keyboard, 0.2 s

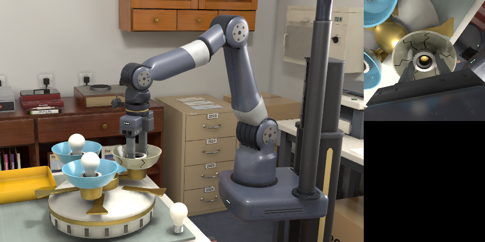R -116 422 1233, 0 100 0, 40 0 92, 53. Base. Camera 606, 1 25 97, 100 -2 0

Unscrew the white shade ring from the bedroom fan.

> q24 x10
